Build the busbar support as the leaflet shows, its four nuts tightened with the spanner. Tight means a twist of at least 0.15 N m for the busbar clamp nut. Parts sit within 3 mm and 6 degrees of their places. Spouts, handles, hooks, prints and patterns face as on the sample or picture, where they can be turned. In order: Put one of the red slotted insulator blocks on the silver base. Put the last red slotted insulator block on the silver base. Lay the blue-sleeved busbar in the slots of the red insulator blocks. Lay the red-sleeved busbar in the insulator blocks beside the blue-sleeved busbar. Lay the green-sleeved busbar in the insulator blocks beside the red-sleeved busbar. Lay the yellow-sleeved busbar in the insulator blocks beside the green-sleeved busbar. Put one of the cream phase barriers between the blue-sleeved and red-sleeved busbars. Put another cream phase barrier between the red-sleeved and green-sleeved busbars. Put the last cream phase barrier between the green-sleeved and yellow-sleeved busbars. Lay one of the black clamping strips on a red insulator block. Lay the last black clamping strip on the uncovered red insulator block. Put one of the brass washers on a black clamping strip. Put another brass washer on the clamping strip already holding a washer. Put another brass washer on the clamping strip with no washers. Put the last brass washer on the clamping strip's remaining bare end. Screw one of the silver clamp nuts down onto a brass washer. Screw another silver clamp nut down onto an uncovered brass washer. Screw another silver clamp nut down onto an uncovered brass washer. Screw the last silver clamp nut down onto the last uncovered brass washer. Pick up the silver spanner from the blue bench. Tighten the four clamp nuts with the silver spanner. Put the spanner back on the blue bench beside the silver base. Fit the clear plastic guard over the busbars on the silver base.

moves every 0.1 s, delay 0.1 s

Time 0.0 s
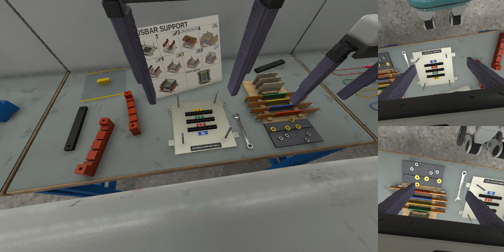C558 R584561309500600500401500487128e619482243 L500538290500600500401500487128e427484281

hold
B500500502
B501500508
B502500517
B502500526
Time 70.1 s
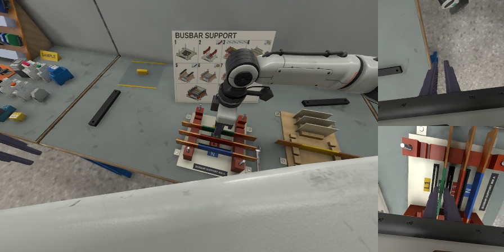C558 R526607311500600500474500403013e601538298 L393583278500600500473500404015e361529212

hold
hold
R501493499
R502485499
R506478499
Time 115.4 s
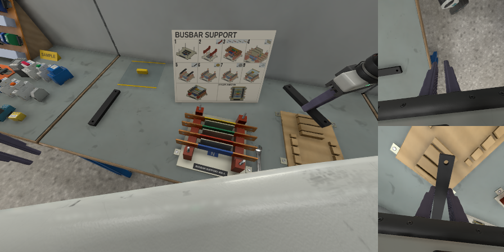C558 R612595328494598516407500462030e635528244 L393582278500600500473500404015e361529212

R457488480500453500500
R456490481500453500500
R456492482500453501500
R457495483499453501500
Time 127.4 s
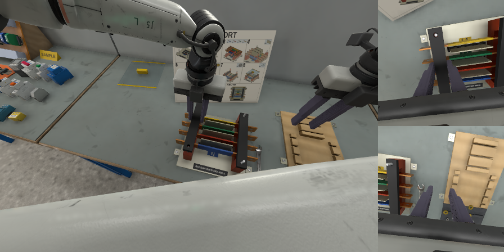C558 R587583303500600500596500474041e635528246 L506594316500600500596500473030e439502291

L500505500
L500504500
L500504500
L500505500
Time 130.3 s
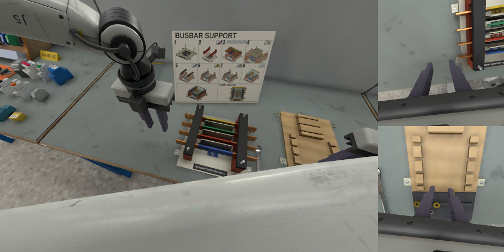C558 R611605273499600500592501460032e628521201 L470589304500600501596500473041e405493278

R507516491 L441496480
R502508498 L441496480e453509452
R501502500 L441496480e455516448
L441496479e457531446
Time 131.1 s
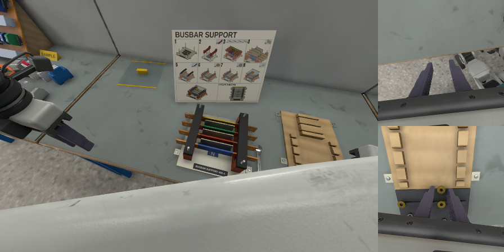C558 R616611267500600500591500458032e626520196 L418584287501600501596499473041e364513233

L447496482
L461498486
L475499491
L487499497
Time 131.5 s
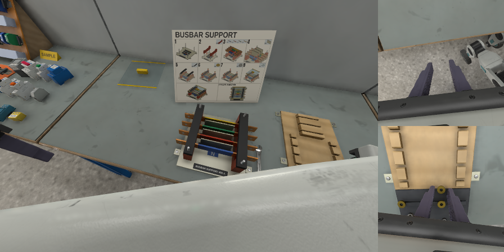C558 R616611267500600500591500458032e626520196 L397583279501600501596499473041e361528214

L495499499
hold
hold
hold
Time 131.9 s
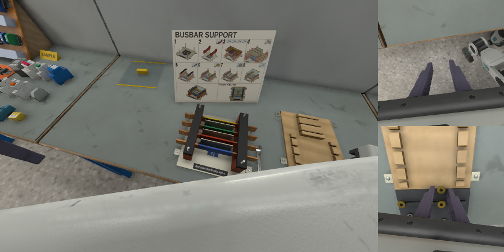C558 R616611267500600500591500458032e626520196 L394582278500600500596500473041e361529212

R500502500
R500504500
R500505500
R500505500
R501505500500501500500
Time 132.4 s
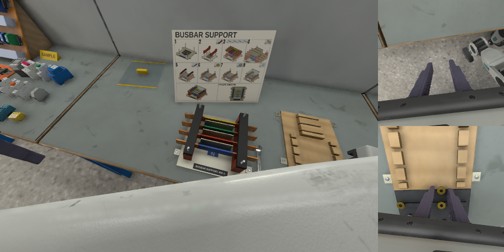C558 R616612267500600500591500458032e626520197 L393582278500600500596500473041e361529212

R501504500
R500503500
hold
hold
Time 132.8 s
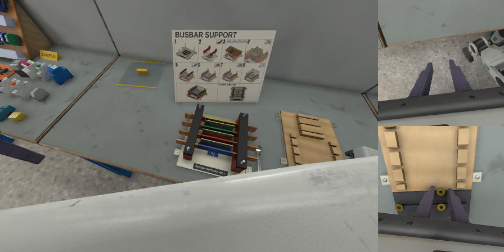C558 R616614267500600500590500457032e626520197 L393582278500600500596500473041e361529212

R500499500500500500468
hold
R500500500
hold
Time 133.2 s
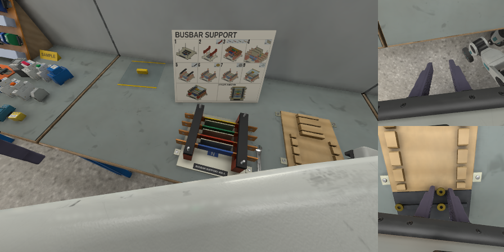C558 R616614267500600500590500457032e626520197 L393582278500600500596500473041e361529212

hold
hold
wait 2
R500493500
R497485502
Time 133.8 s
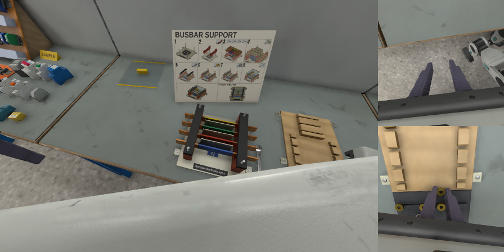C558 R617614267500600500590500457020e626520198 L393582278500600500596500473041e361529212

R487481509
R474481518e510507519
R463484527e517510536
R456488532e519511553
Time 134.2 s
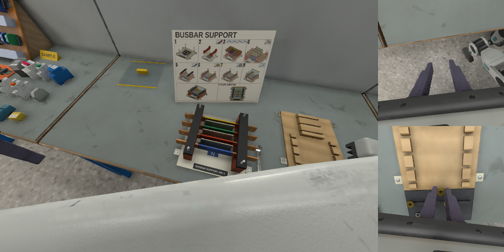C558 R611607272501600501590500457020e628521201 L393582278500600500596500473041e361529212

R453489533e517513560
R452489533
R452489532500500501500
R452489532
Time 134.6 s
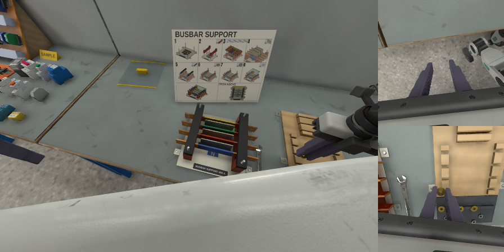C558 R590601286501600500590499457020e636526227 L393582278500600500596500473041e361529212

R452489532
R451489531
R451490531e475505567
R451491530e469502562
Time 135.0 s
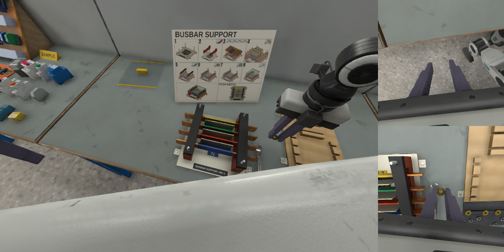C558 R569596300500600500590499457020e632531259 L393582278499600500596501473041e361529212

R450493530e466501556 L500501500
R449495529e461502551
R449495529e457501546
R449495529e456497540
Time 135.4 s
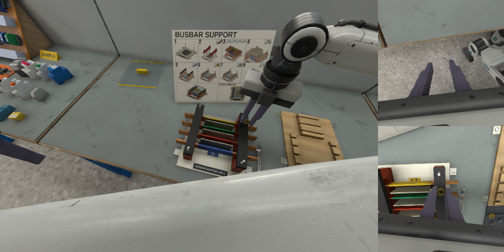C558 R547593314501600499590499457020e616532286 L394582278499600500596500473041e361529212

R448495528e453496535
R449495527e452497530
R451496526e454498524
R456498523
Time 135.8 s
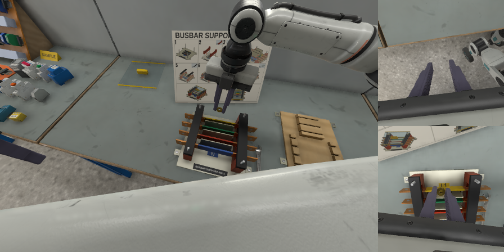C558 R524591326501600499590499457020e595530302 L393583278499600500596500473041e361529212

R470503515
R485507508
R495506504
R499503502
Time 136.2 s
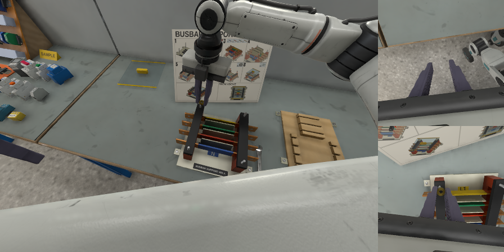C558 R511591333500600500590499457020e581530308 L394582278500600500596500473041e361529212

R500501500
hold
hold
R500502500
R500504500
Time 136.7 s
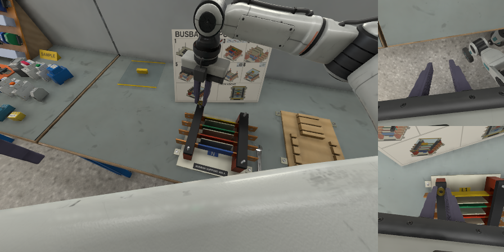C558 R510592334500600500590500457020e581531308 L393582278500600500596500473041e361529212

R500505500
R500505500
R500506500
R500506500
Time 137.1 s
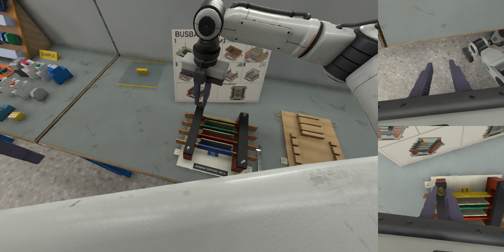C558 R510594334500600500590500457020e581532308 L393582278500600500596500473041e361529212

R500505500
R500505500
R500505500
R500505500500500500510
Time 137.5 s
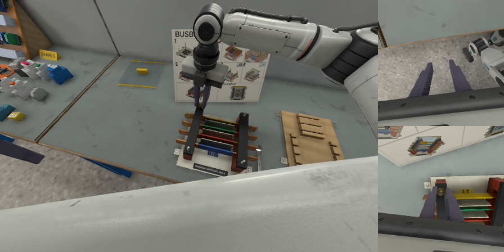C558 R510596334500600500590500457020e581533308 L393582278500600500596500473041e361529212

hold
hold
hold
hold
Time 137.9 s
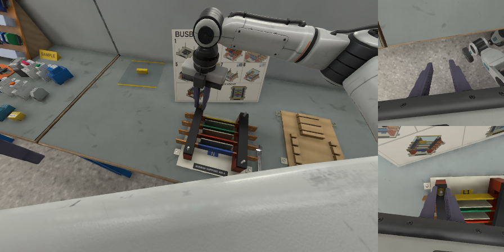C558 R510597334500600500590500457020e581533308 L393582278500600500596500473041e361529212

hold
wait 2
R500492500
R500483500
R500480500
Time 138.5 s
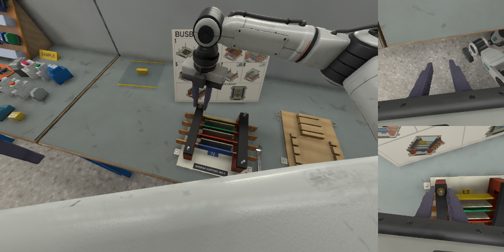C558 R510596334500600500590500457030e581533308 L393582278500600500596500473041e361529212

R500482500
R500489500
hold
hold
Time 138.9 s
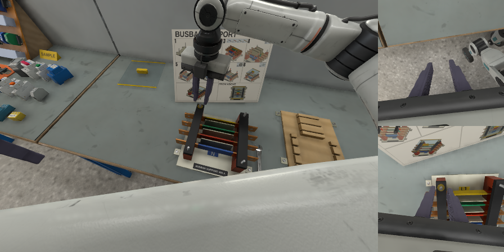C558 R510589334500600500590500457030e581530308 L393582278500600500596500473041e361529212

B500500499
B497500490
B491500474
R502500499 L501499500 B485501458
B481501446
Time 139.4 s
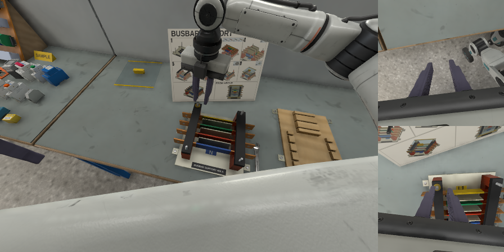C558 R510589334500600500590500457030e581530308 L394582278500600500596500473041e362529212

L501500500 B479501439
B479501439
L500500500 B481501445
B485501457
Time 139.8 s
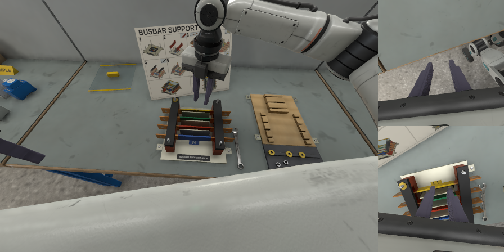C558 R511589334500600500590500457030e581530308 L394582279500600500596500473041e361529212

B491500473
R499500501 B497500489
L499500500
hold
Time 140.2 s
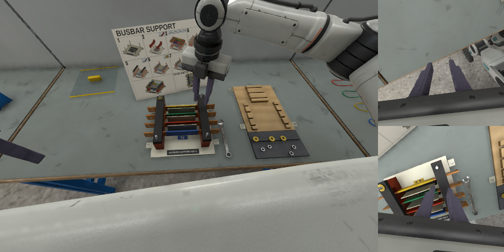C558 R510589334500600500590500457030e581530308 L394582279499600500596501473041e361529213

hold
R500500500
hold
hold
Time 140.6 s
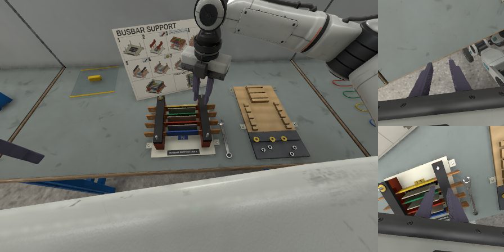C558 R510589334500600500590500457030e581530308 L394582278500600500596500473041e361529212

R500492500
R502484499
R510481496500503500500
R522485492500506500500
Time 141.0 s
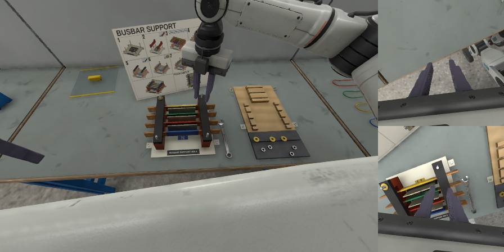C558 R511584333500600500590500457030e581528308 L394582278500600500596500473041e361529212

R538499487500510500500
R550512483500513500500
R555519481499514500500
R555520480499514500500e551506466
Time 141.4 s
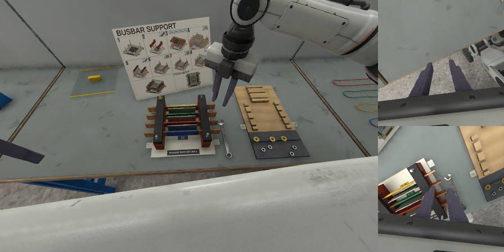C558 R529585327500600501582501442030e596529302 L394582278500600500596500473041e361529212

R555520480499515500500
R555519481499515500500
R555519481500514499500
R555519480500514499500
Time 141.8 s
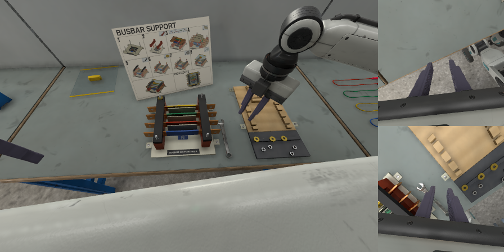C558 R554594318499600500567501425030e618532284 L394581278500600500596500473041e361529212

R555519480499514499500
R555519481499514500500
R552518482500514500500
R547517483500512499500
